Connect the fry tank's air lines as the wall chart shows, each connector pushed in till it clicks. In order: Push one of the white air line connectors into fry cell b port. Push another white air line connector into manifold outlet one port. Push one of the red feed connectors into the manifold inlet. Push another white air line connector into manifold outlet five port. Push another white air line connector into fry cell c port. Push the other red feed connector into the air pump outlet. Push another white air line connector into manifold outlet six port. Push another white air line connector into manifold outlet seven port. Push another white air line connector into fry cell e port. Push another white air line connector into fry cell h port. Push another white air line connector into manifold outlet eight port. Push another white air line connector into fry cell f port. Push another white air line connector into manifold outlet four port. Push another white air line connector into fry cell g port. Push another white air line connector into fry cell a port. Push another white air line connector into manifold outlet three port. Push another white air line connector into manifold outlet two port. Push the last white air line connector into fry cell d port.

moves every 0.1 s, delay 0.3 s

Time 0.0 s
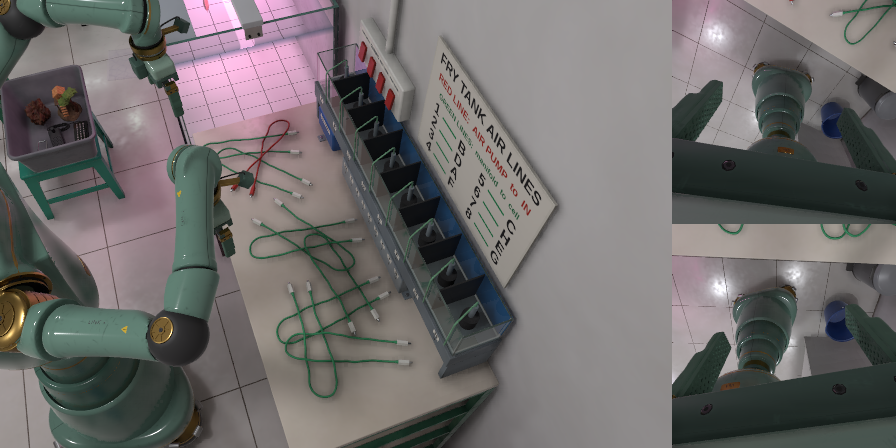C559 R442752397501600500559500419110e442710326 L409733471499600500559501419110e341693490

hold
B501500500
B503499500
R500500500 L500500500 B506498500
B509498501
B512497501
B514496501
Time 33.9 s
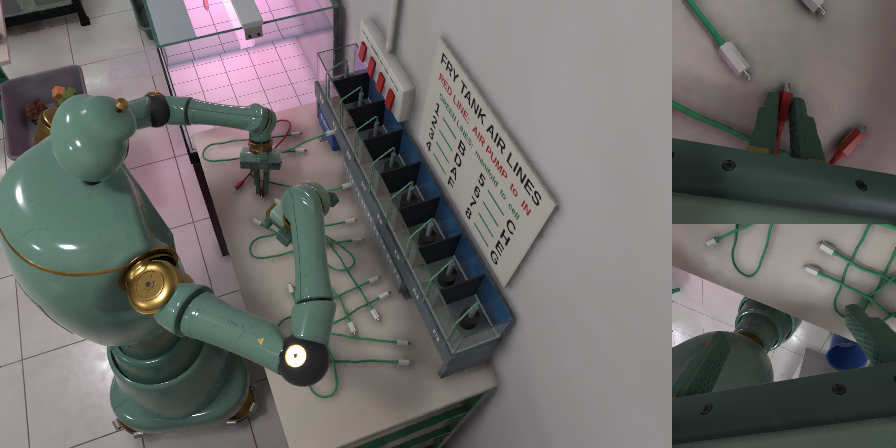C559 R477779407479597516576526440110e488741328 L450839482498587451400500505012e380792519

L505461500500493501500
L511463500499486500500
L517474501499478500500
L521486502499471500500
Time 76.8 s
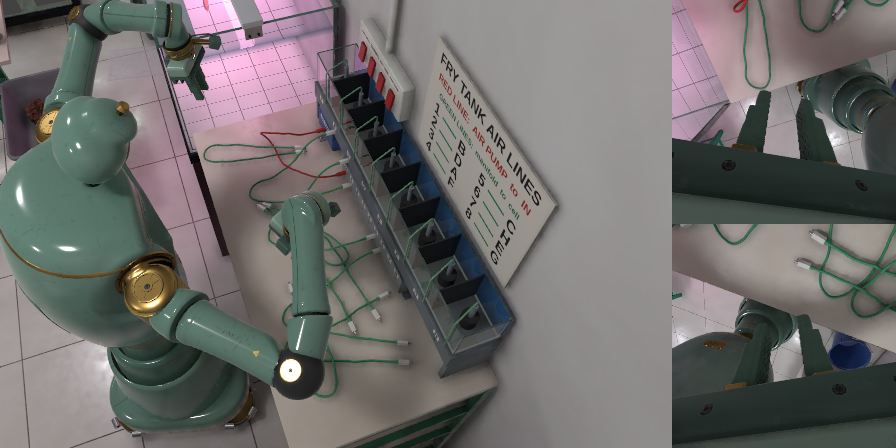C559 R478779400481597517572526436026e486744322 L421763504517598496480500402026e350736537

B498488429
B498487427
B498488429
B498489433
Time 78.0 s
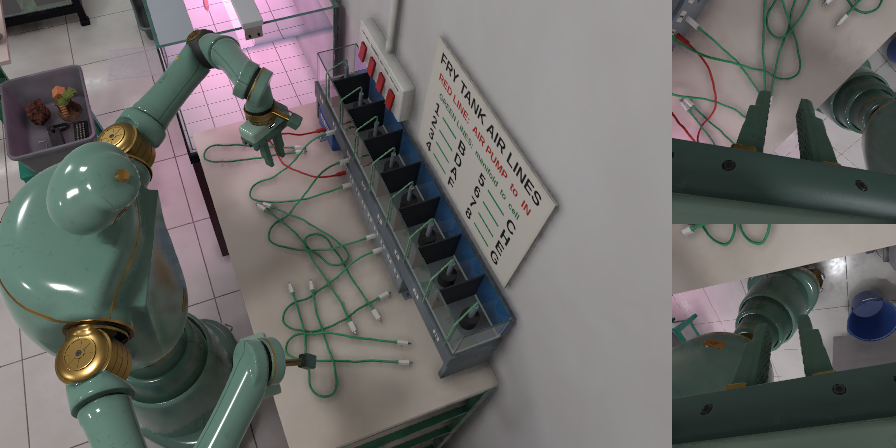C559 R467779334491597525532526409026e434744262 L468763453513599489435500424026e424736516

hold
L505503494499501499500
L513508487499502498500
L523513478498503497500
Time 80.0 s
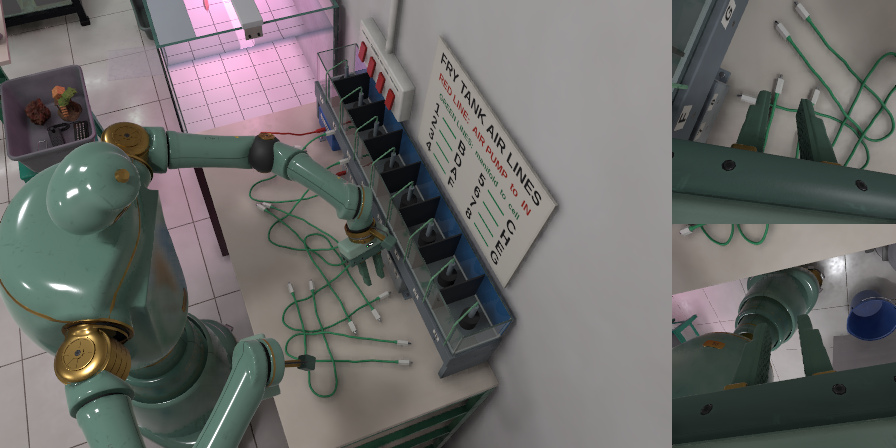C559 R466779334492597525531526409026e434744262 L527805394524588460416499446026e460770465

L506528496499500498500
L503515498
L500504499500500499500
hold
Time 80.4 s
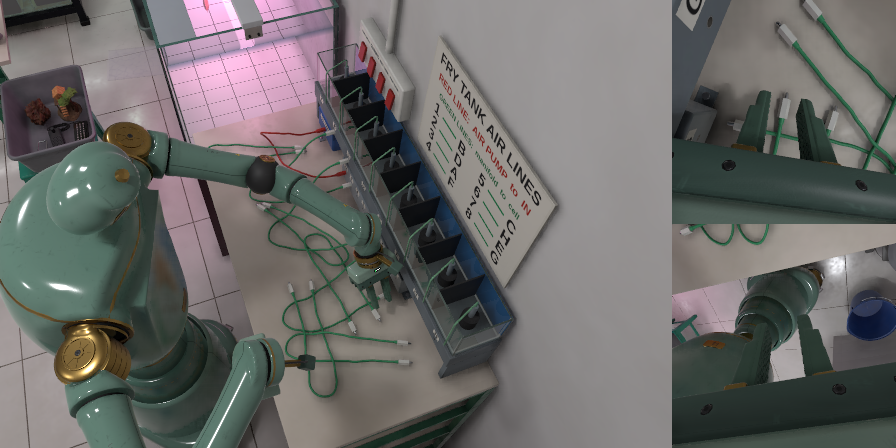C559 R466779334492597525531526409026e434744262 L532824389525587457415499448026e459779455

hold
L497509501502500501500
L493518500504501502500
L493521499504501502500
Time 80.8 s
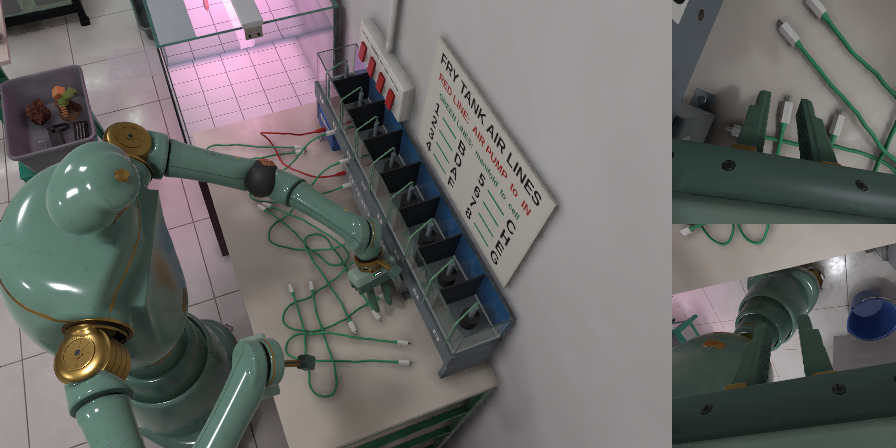C559 R466779334492597525531526409026e434744262 L532826388526586457414500448026e458780453

L494521500503500502500
L496519501
L499515501
L500508500
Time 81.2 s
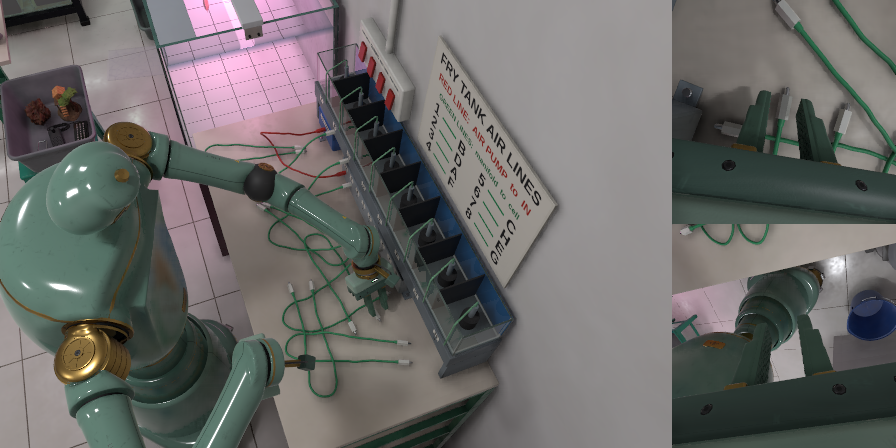C559 R466779334492597525531526409026e434744262 L530834388524589461414500449026e457782451

L500502500
hold
L499499500500500500474
hold
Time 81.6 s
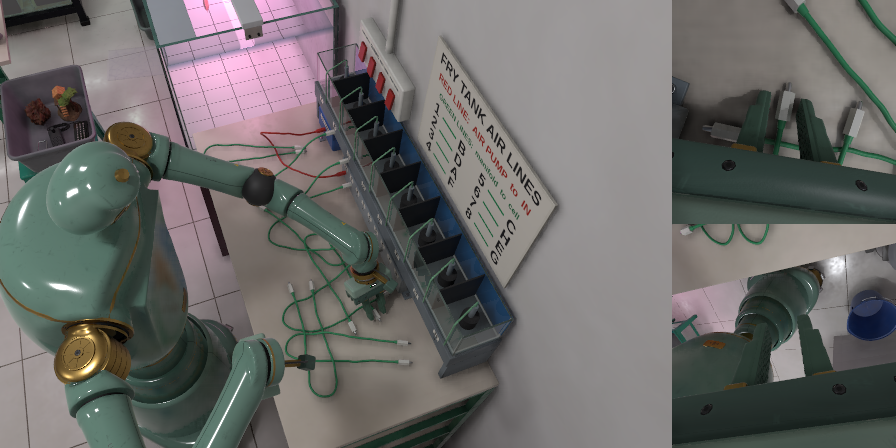C559 R466779334492597525531526409026e434744262 L529839388523589461414500449026e456784450

hold
hold
hold
hold
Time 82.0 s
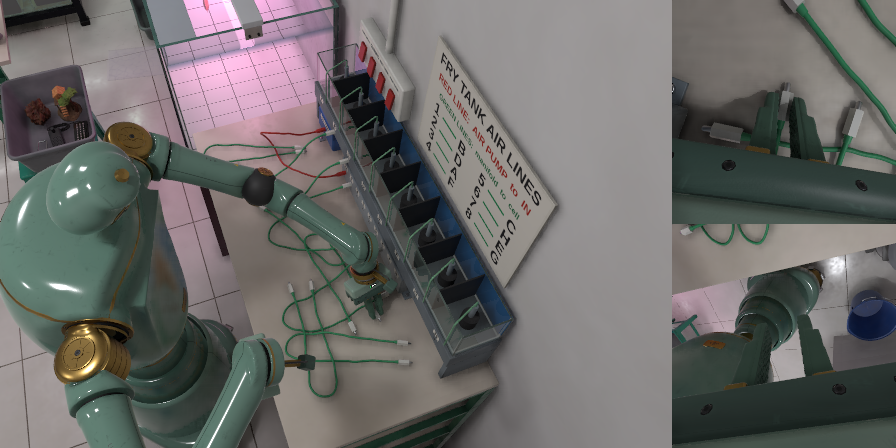C559 R466779334492597525531526409026e434744262 L529839388523589461414500449012e456784450

hold
L500487500
L500473501500499500500
L498465504500494500500
L496465507499487500500
L495476513499478499500e500495526
L494489517499471499500
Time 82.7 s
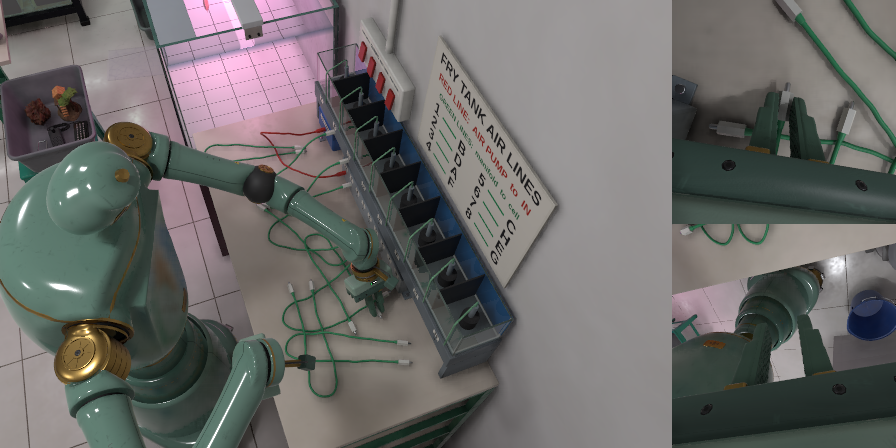C559 R466779334492597525531526409026e434744262 L529834389524589462414500448012e457782451

L493496518498469499500
L492500518498469499500
L492502518499469499500
L492503519500468499500
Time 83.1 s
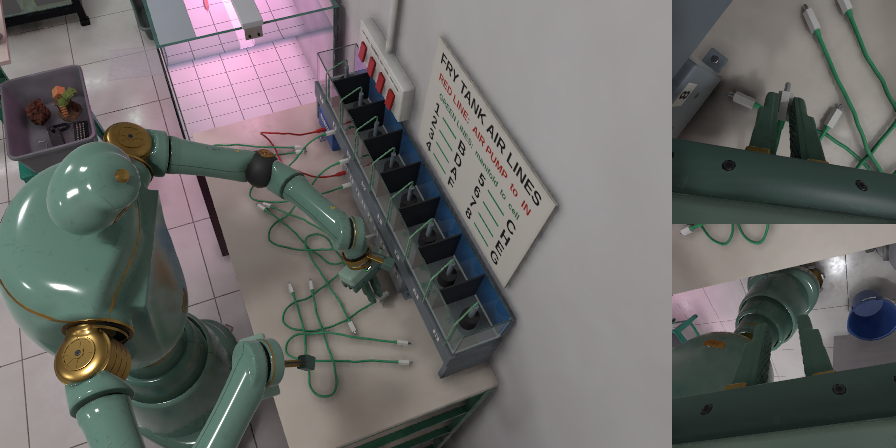C559 R466779334491597525531526409026e434744262 L528823394536588470435501424012e457781462

L492502519500468498500
L493502519500468498500
L495504520500468499500
L498506520500470499500
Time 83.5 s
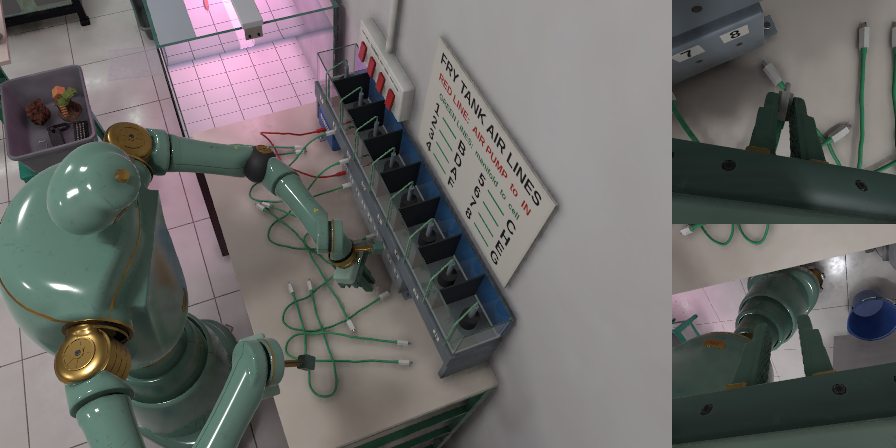C559 R466779334492597525531526409026e434744262 L524824402548587489478500403012e455783466

L507510518501478499500
L515513516501487499500
L517513511
L516511508
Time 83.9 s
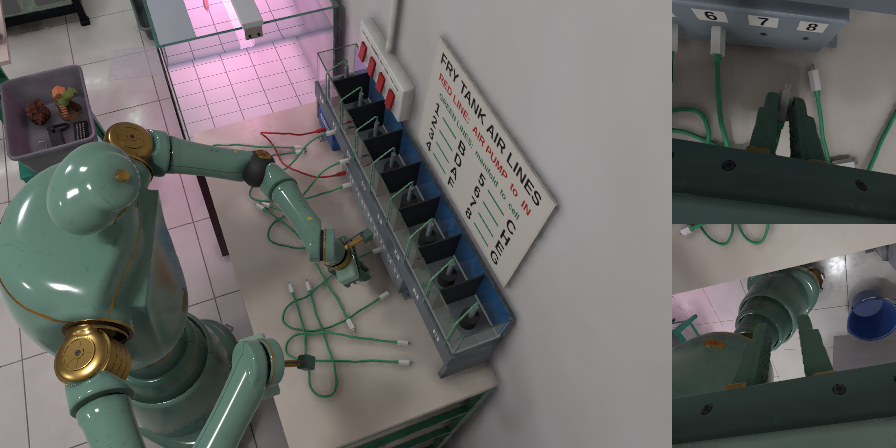C559 R466779334492597525531526409026e434744262 L523826411550586512525500403012e454786464

L510505504
hold
L500499500
hold
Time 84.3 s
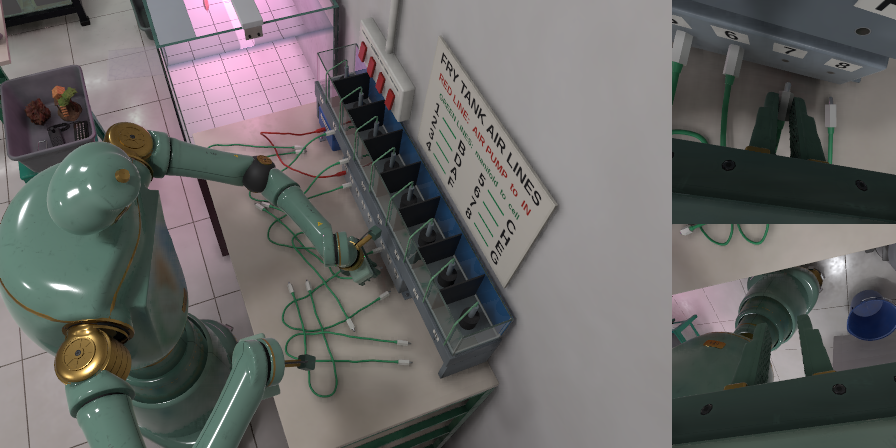C559 R466779334492597525531526409026e434744262 L530832416548585520536501407012e455786460

hold
hold
hold
hold
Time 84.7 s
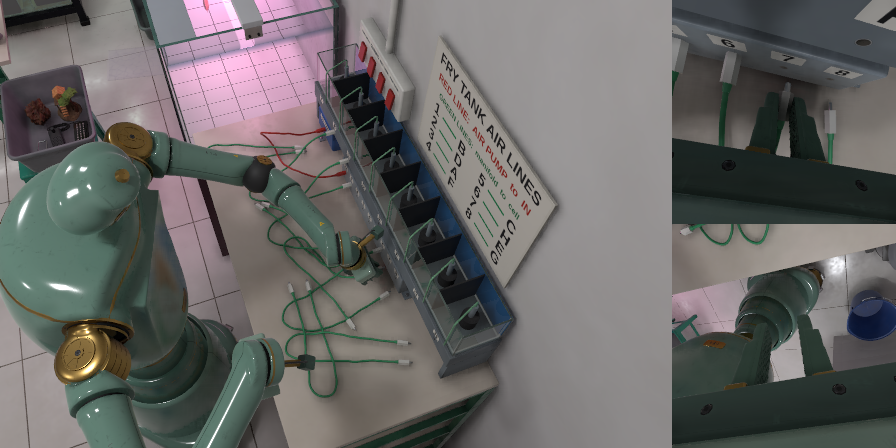C559 R466779334492597525531526409026e434744262 L531832417549585519536500407012e455785460

hold
hold
L501499503
L502499506
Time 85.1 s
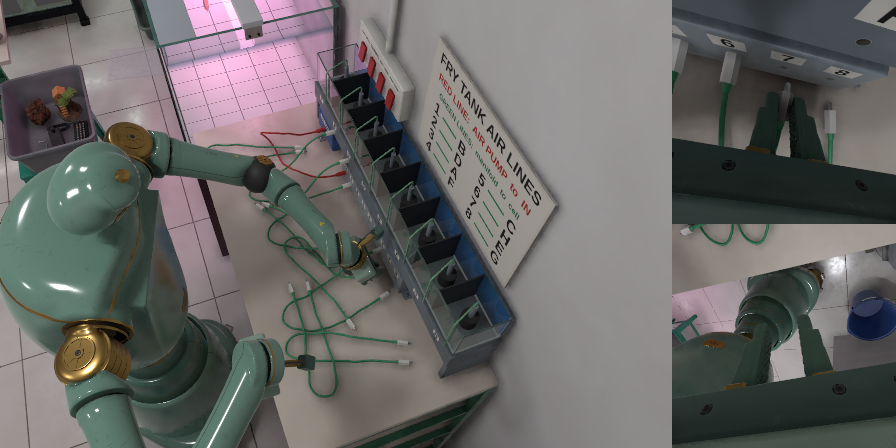C559 R466779334492597525531526409026e434744262 L531832417549585519536500407012e455785460

L503499506
L503499505500500501500
L504499504
L506499502
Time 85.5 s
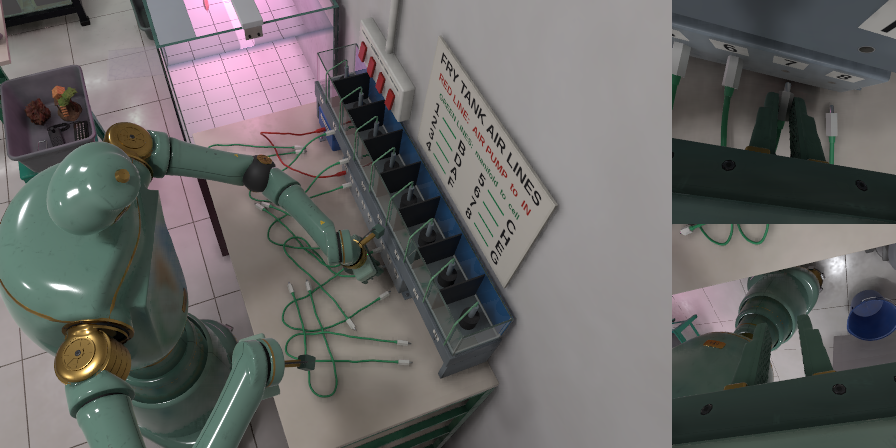C559 R466779334492597525531526409026e434744262 L531832418549585519536500407012e455785461

L506499502
L507500503
L509500504
L510500504
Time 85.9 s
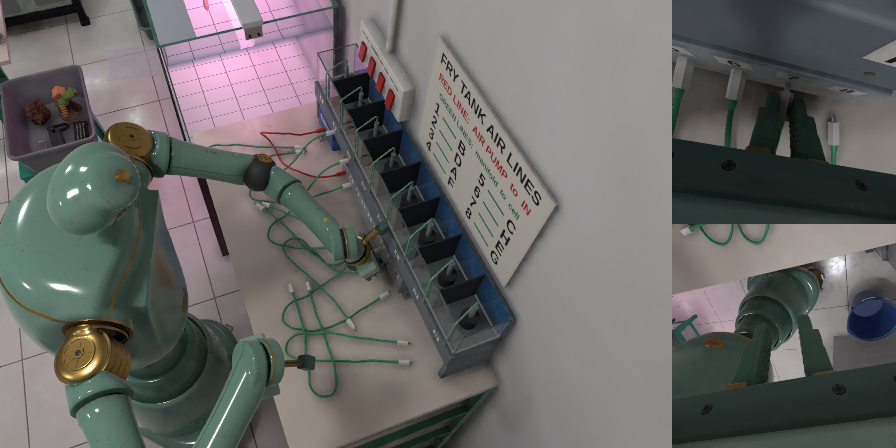C559 R466779334492597525531526409026e434744262 L533831419548586519536501407012e456784460

L509500503
L507500503500500498500
L504500502
L500500500
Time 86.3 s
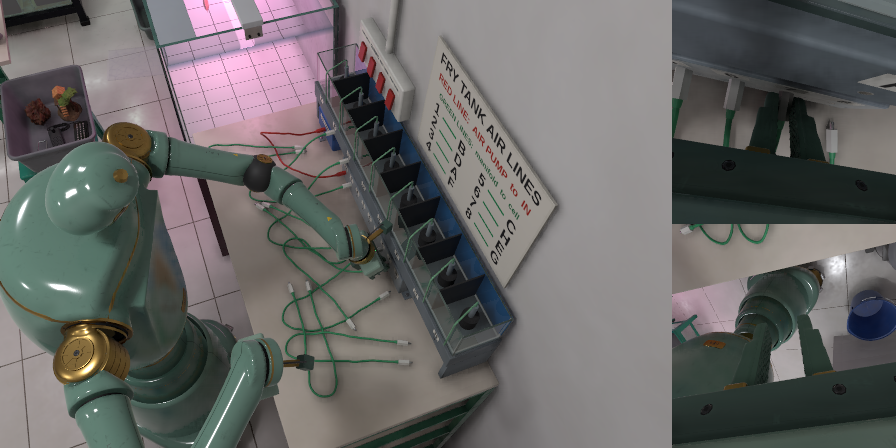C559 R466779334492597525531526409026e434744262 L535831420547586519536501407012e456783459

L499500500
hold
hold
hold
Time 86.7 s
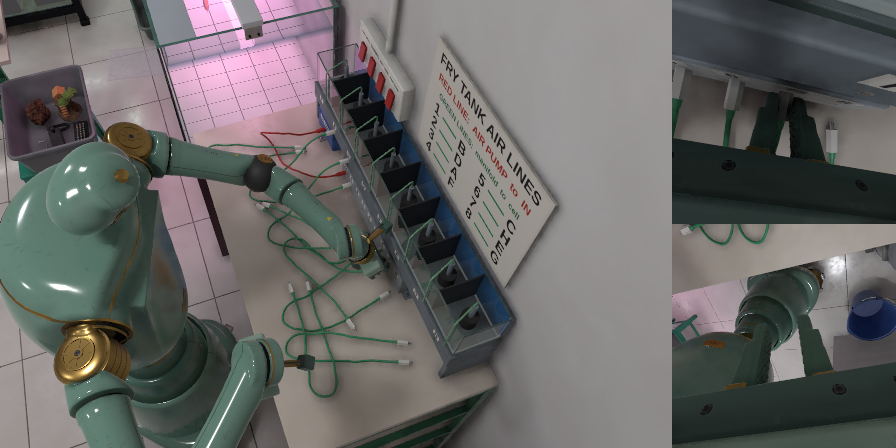C559 R466779334492597525531526409026e434744262 L535831420548586519536501407012e456784460

hold
hold
L499500499
L498500499
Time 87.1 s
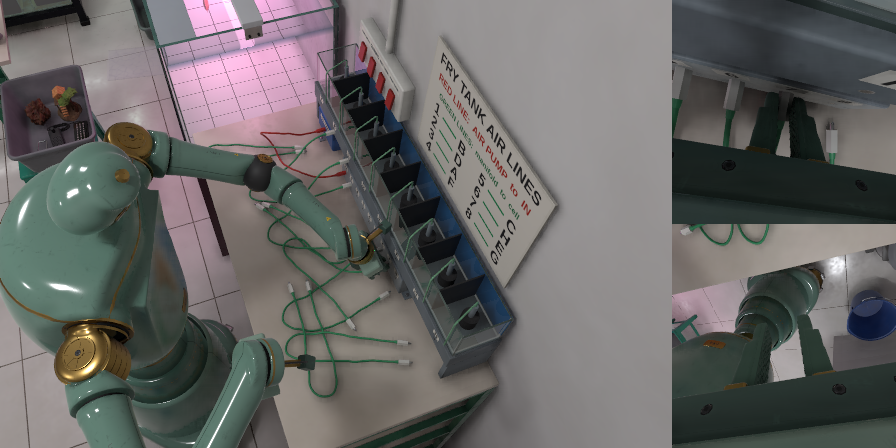C559 R466779334492597525531526409026e434744262 L535831420548586519536500407012e456784460

hold
hold
L498500499500500501515
L498500499500500501514
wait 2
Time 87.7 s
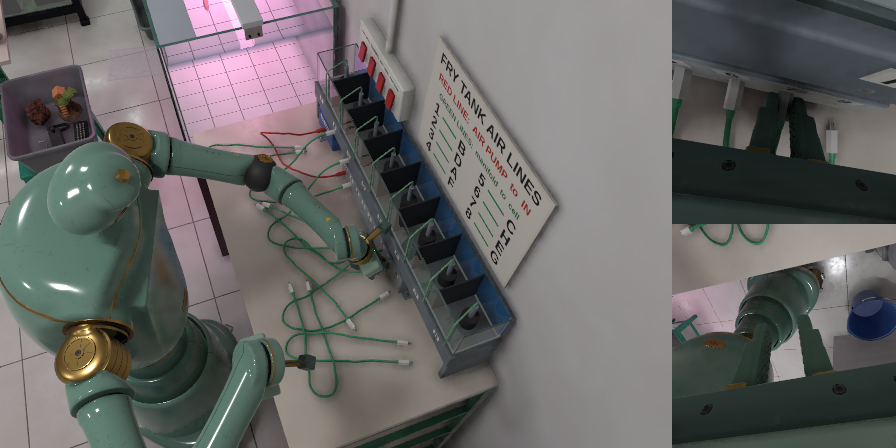C559 R466779334492597525531526409026e434744262 L535832420549585519536500407012e456784460

L499498500
L494489498e501495505
L489479495
L485470492499503500500
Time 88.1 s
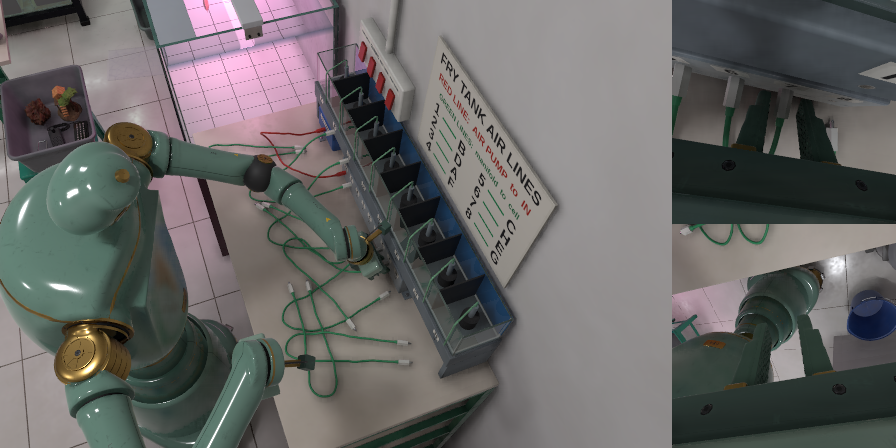C559 R466779334492597525531526409026e434744262 L535832420548586519536501407026e456784460

L484463489500507500500
L484457484500512500500
L484456479500517501500
L486465474500524501500
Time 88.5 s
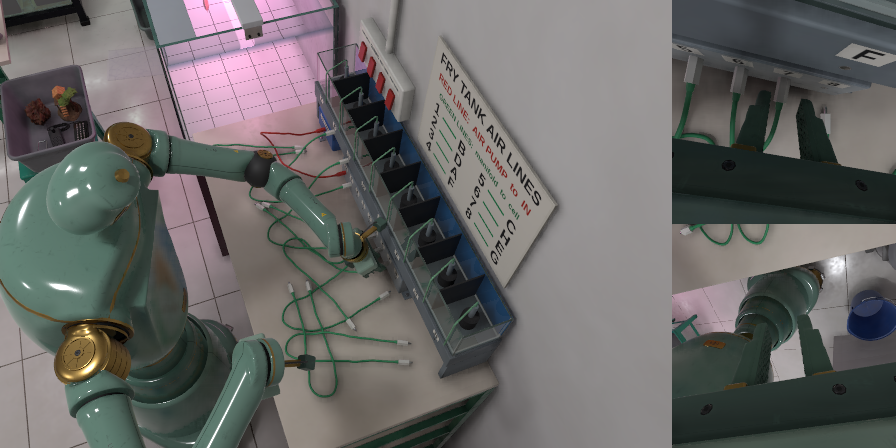C559 R466779334492597525531526409026e434744262 L530823418549586517534500406026e456782463

L488478470500530501500
L491489469500532501500
L493496470500533501500
L493500470500533501500
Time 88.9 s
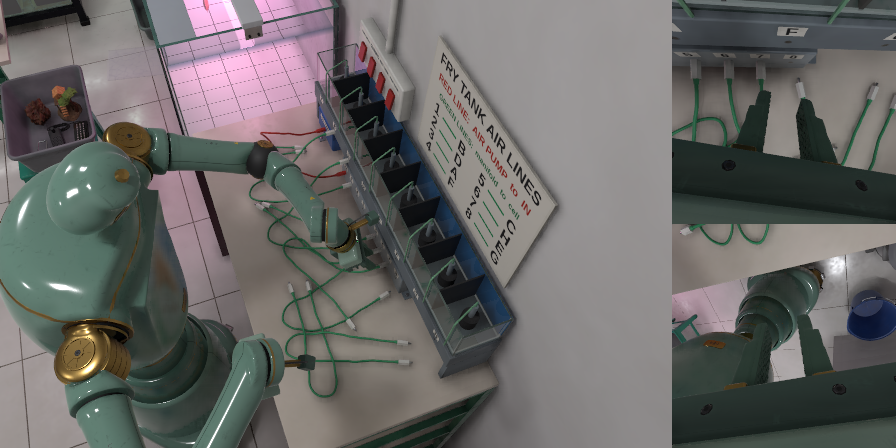C559 R466779334492597525531526409026e434744262 L524806409551586504508500400026e458777466

L492502470500532500500
L492510471500532500500
L492521473500531501500
L494535479500524501500
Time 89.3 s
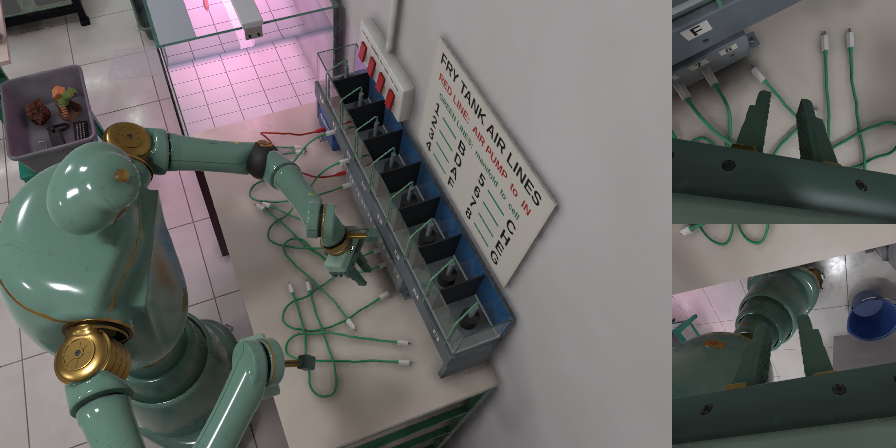C559 R466779334492597525531526409026e434744262 L520804395545587480459500409026e458778465

L496544487500515500500
L498540493500508499500
L499529497500504499500
L499515499
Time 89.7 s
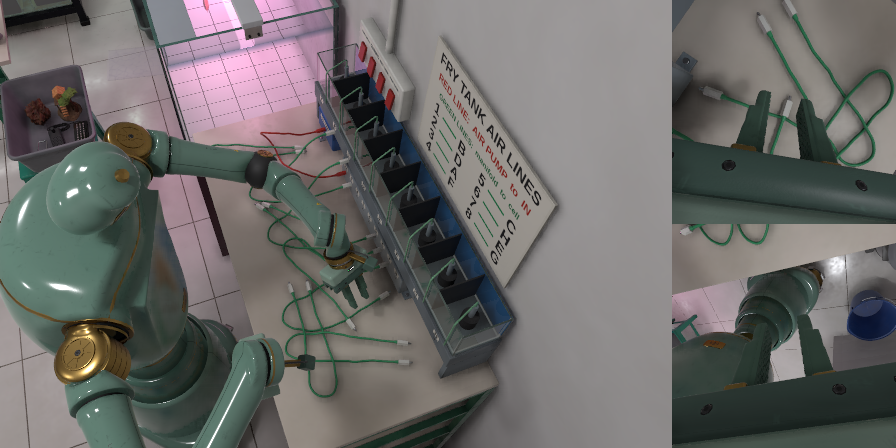C559 R466779334492597525531526409026e434744262 L517811385533587463426499433026e456783460

L498505500
L499500501500500500500
hold
hold
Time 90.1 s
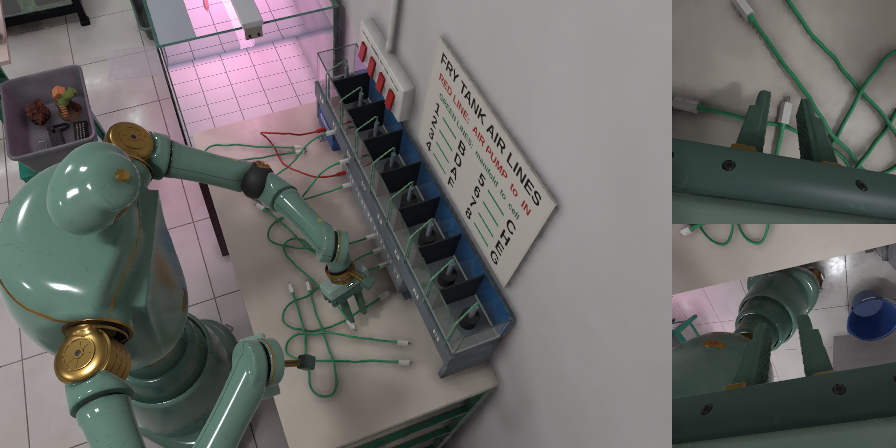C559 R466779334492597525531526409026e434744262 L516826382528587460419499442026e454789458

L497508499502500502500
L493518499504500503500
L493521499504500503500
L495520500503500502500
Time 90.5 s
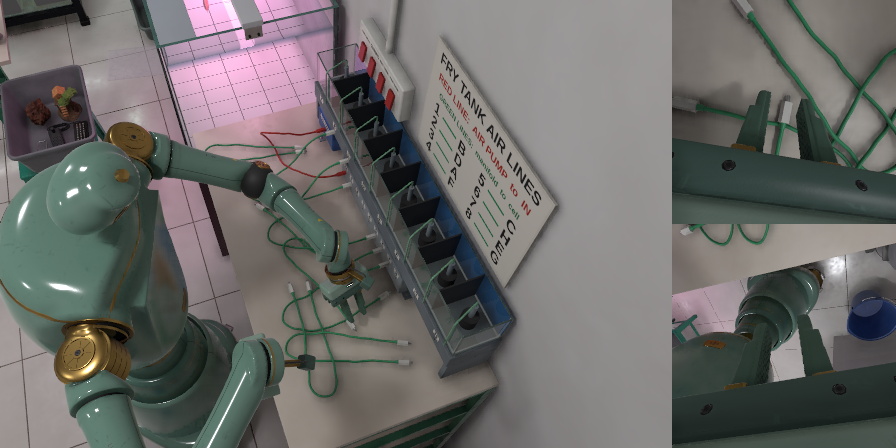C559 R466779334492597525531526409026e434744262 L516826382528587460419499442026e453789458

L496518500502500501500
L498515500
L500508500
hold
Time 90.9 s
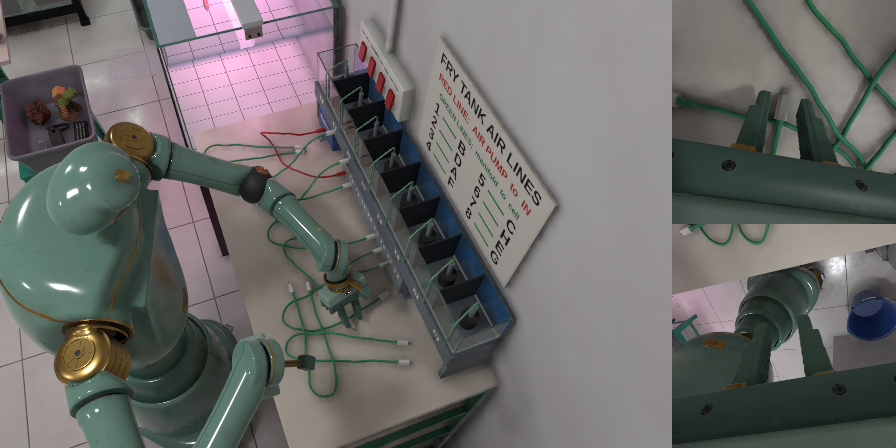C559 R466779334492597525531526409026e434744262 L514835381524590464419499442026e453791456

L499500500
L499500500500500500474
hold
hold
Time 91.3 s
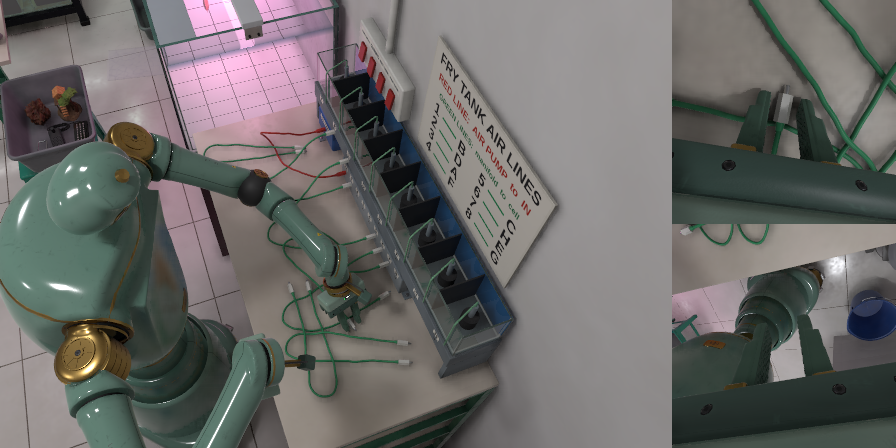C559 R466779334492597525531526409026e434744262 L513839381524591465419499442026e452792455

hold
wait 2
L500487501
L500474501
L499466500
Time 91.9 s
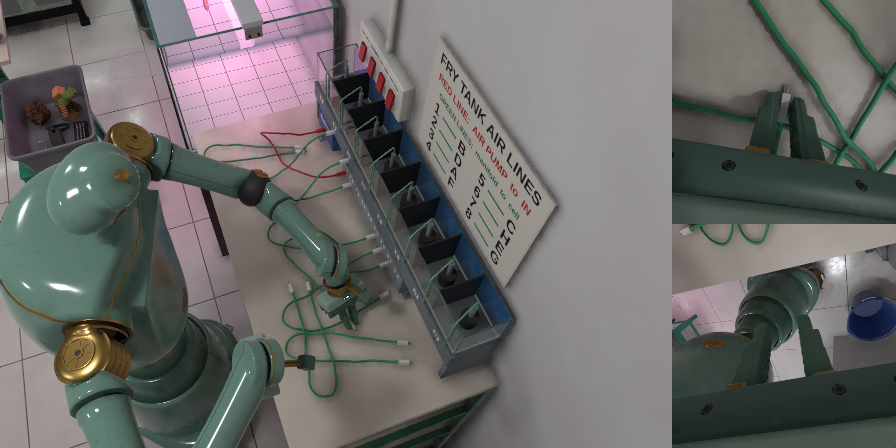C559 R466779334492597525531526409026e434744262 L513839381524591465419499442012e452792455

L499463500
L500461506500495500500
L500462514499489500500
L499470526499481499500
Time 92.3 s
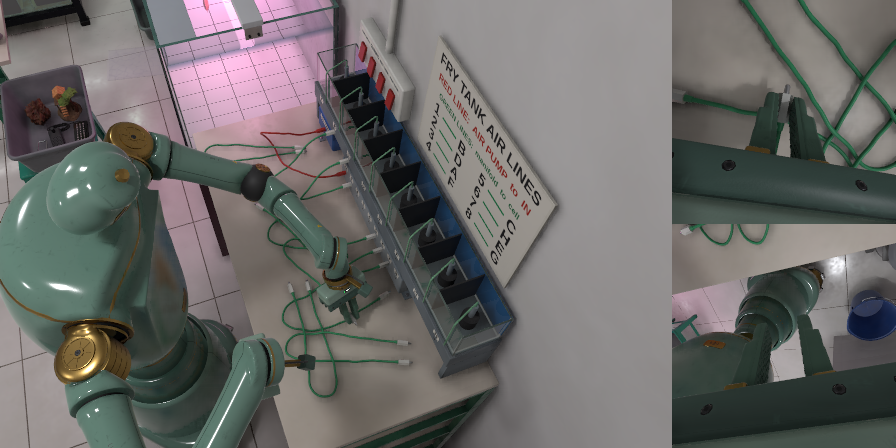C559 R466779334492597525531526409026e434744262 L513828381524590465419500442012e454789456

L500480536499473499500
L500487541498469499500
L499491542499468498500
L499493542500468498500
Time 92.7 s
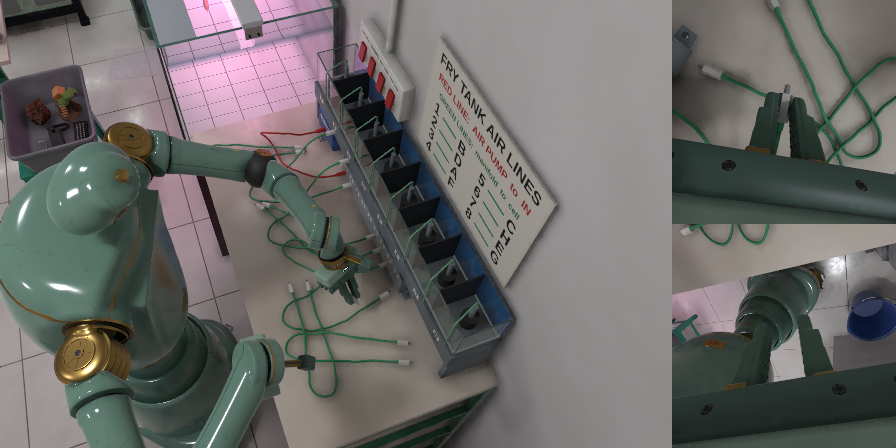C559 R466779334492597525531526409026e434744262 L513813390533590471434500425012e456783463

L499493541500468498500
L499493542500468498500
L499494542500468498500
L501496542500469498500
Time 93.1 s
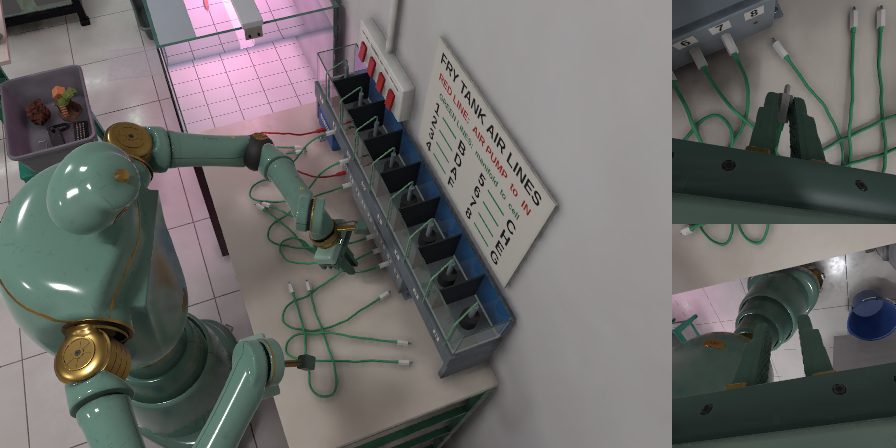C559 R466779334492597525531526409026e434744262 L513809408546588488476499403012e454781474

L506499540501471498500
L512506531501481499500
L517511520500491500500
L518512512500496500500
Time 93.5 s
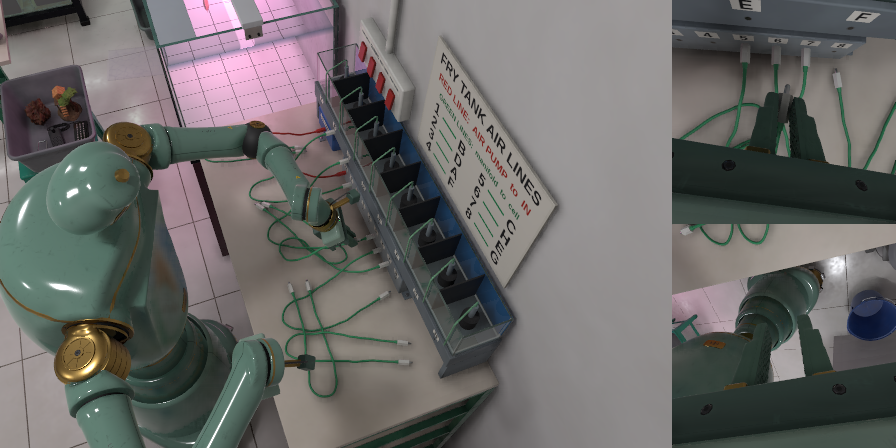C559 R466779334492597525531526409026e434744262 L514807426549586511523499403012e452777481

L516511507
L509507504
hold
hold
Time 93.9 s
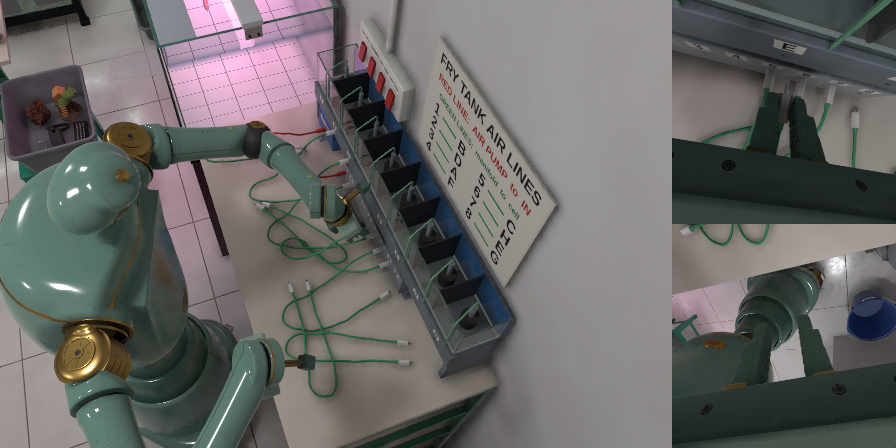C559 R466779334492597525531526409026e434744262 L521811434547586518537500407012e452778481

L500499500
hold
L501499503500501500500
L503498507
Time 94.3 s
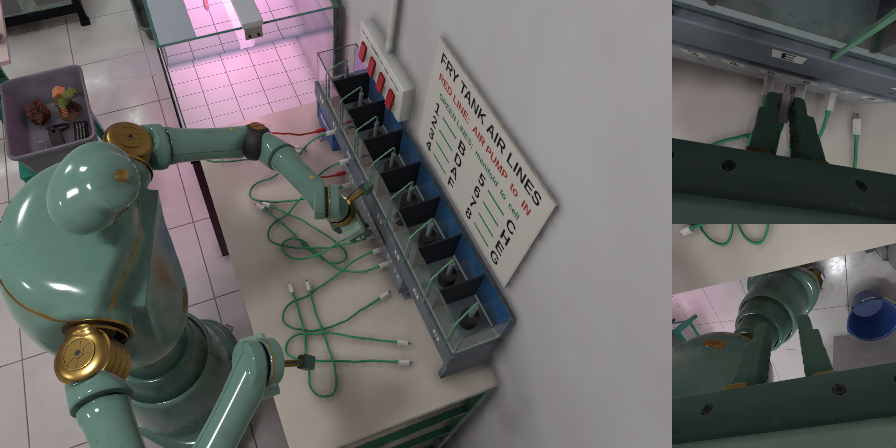C559 R466779334492597525531526409026e434744262 L523813435547586518537500407012e452778481

L504499507500501500500
L504499505
L505499504500501500500
L506499503
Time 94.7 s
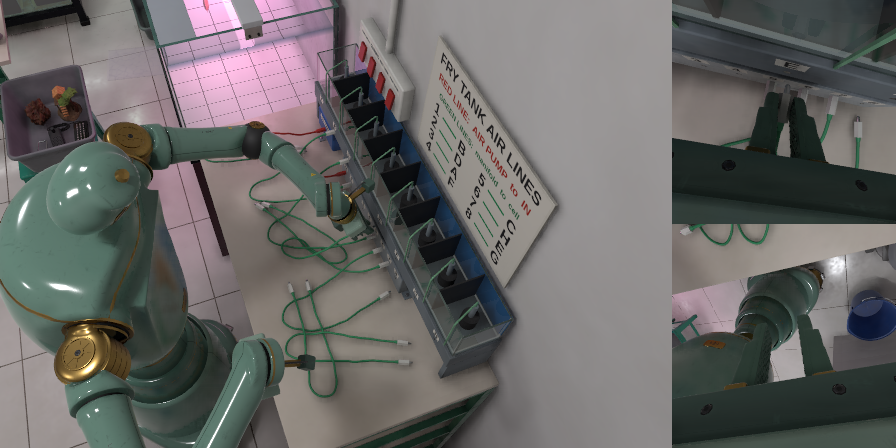C559 R466779334492597525531526409026e434744262 L524813437548586518536500407012e452778481

L506500502
L506500503
L508500503
L509500504500500499500
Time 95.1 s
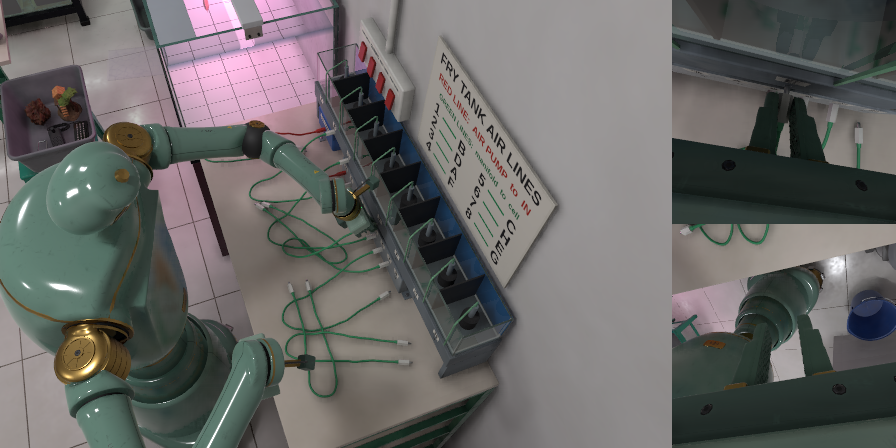C559 R466779334492597525531526409026e434744262 L527813439547586517535500406012e452778481

L509500504
hold
L502500501
L498500500
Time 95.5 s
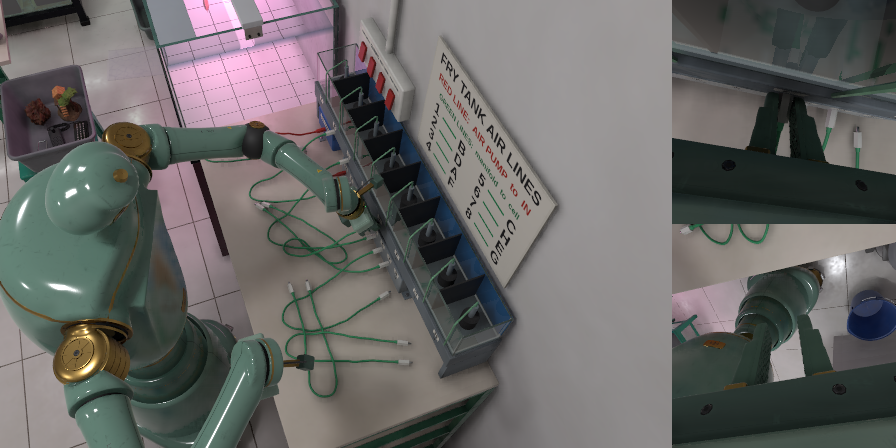C559 R466779334492597525531526409026e434744262 L529813439547587517534500406012e452777480

L497500499
hold
hold
L499499500500500500500
